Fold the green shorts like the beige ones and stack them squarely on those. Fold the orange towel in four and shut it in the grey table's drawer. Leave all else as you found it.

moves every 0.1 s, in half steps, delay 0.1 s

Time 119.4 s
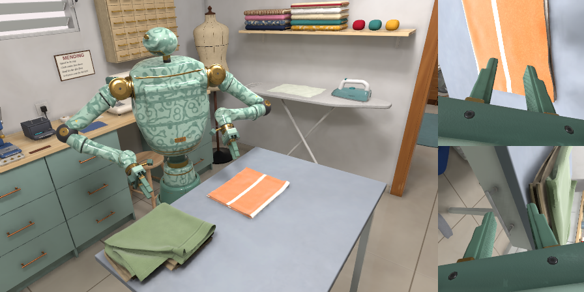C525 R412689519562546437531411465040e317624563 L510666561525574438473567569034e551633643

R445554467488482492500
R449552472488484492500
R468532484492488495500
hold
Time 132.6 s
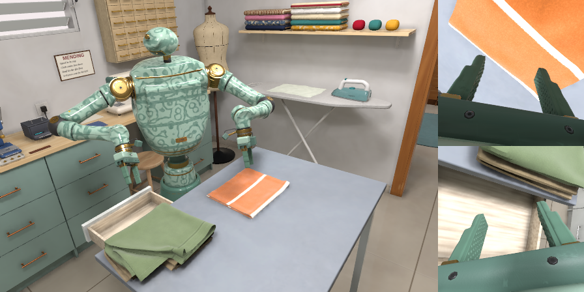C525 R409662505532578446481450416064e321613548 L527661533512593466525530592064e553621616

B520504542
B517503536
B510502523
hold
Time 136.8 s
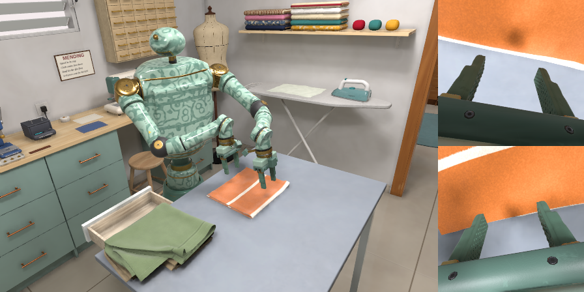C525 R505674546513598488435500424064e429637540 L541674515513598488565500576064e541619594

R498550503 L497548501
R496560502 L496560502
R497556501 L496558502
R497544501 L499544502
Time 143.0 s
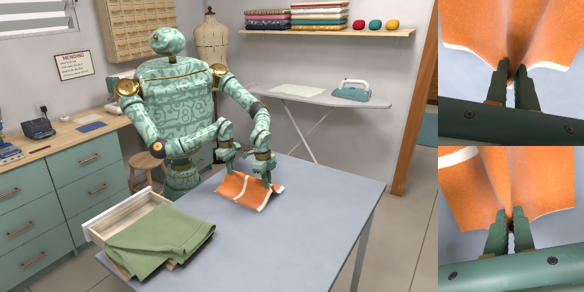C525 R505675546514598488435500424008e428639541 L540675515513598488566501576011e541621594

R497436501 L496434500
R496436502 L497434501
R496436502 L497436501
R496438500e510442459 L496436502
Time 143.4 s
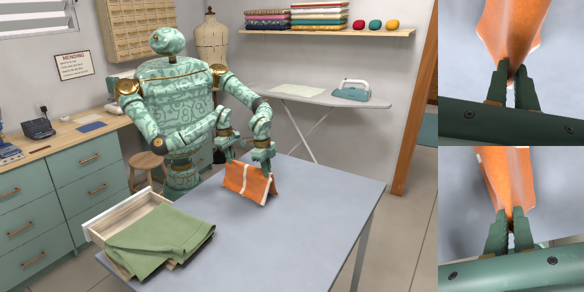C525 R504661546514598488435500424008e430633537 L540662515513598488566501576011e543616594

R487446491502490501500 L497444505500490500500
R476456482502478501500 L498456511500478500500
R471462479500472500500e475472461 L499462513502472501500
R474462478500472500500e474464459 L497460515502472501500
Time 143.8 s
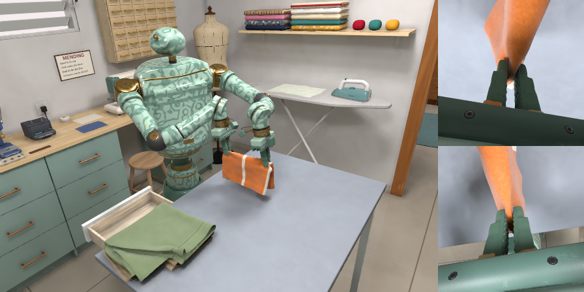C525 R500650543515598490445500417008e428622526 L539650517514598490556501583010e546609593

R474462478500472500500 L496460517501472498500
R474460478500472500500 L495460516501474498500
R475462477499474502500 L494462517500472500500
R477464476499472502500 L494464517500472500500
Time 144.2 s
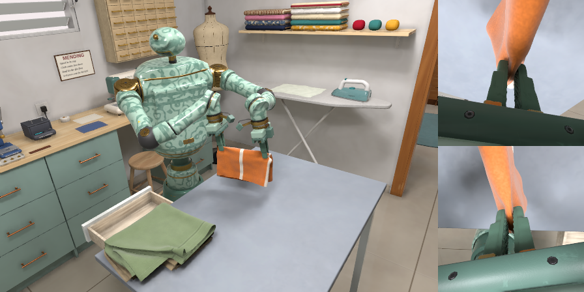C525 R494642538517598493462500408008e423616520 L538642520516598493538500592010e548603593

R478476474502470501500e474480478 L494476520500470500500
R479488470500468500500e471492482 L493488522500468500500
R480494468500466500500e475506491 L491494521502466501500
R482498469500466500500 L491496521502466501500
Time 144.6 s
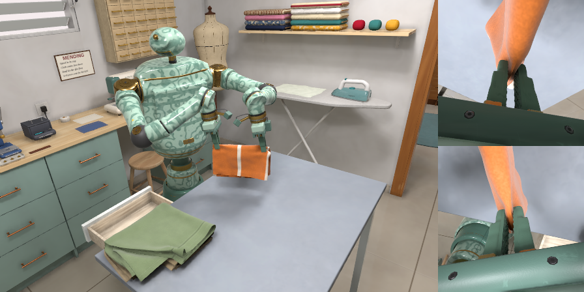C525 R490638532517598497484500401008e417615516 L537638524517598497517500599010e550598594

R484496469499468502500e478502493 L490494522500466500500
R486496467499468502500e479494489 L488496523500466500500
R487494468500466500500 L486494522500466500500
R487496468500466500500 L483496522500466500500
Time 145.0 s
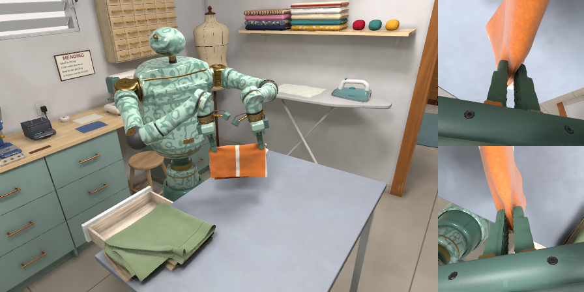C525 R488638526517599501505500400008e414615515 L535638528518598501495500600010e552595595

R490496467498466499500e489498495 L483494522500466500500
R492496469498466499500e488492492 L480494523500466500500
R493494470500466500500 L479494522500466500500
R494494472500470500500 L478496519502468501500
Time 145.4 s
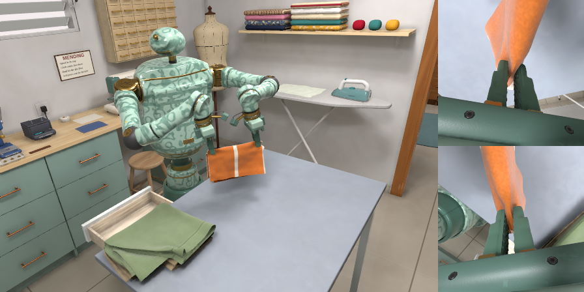C525 R486637518516598506533501405008e411614514 L530637534517598505468501595010e553589596

R496496483498480499500 L487498513502480501500
R499498494497492501500 L495498504500492500500
hold
R499500502
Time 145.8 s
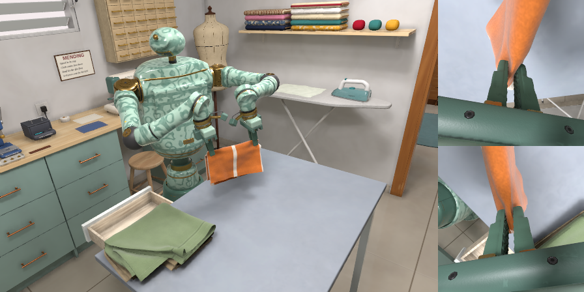C525 R485636516516599507540500408008e412614514 L529636535516598507460500592009e553588596

hold
hold
hold
hold
hold
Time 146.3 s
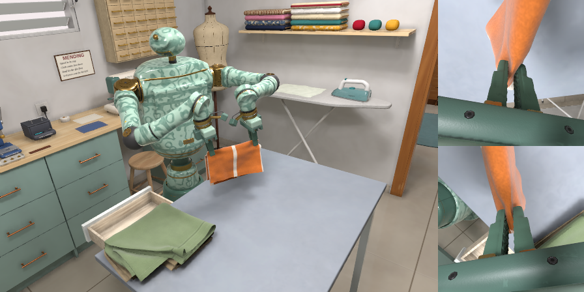C525 R485636516516598507540500408008e411614514 L529636535516598507460500592009e553588596

hold
hold
hold
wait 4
B500500494
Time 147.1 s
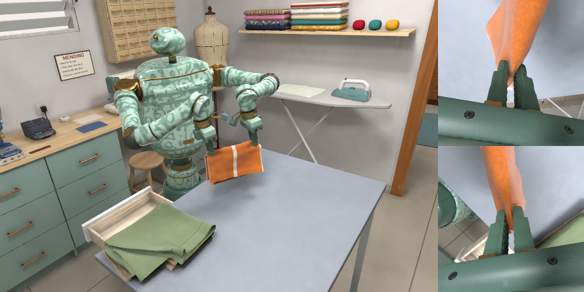C525 R485636516516598507540500408008e411614514 L529636535516598507460500592009e553588596

B501499482
B502498468
B502496456
B502496446
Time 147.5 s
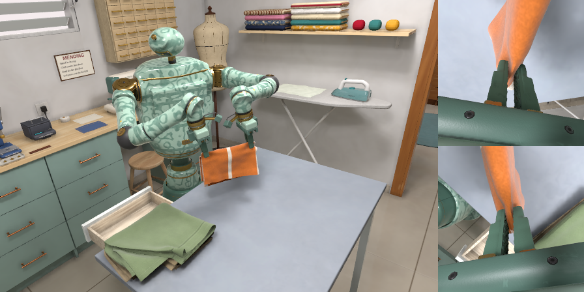C525 R475637511516599505532500405008e401614515 L520637526516598505468500595009e550588585

B503495437
B503495430
B503495425
B503494423
